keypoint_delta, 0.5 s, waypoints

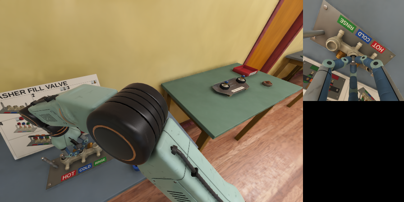R -341 505 233, 0 100 0, -86 0 -50, 9, tips 0 -13 146, 11 6 146, -10 5 146. Base. Camera 1516, 0 67 75, 100 0 0

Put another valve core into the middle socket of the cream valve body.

R500499500508500505492500495t500495500i503502500m496502501
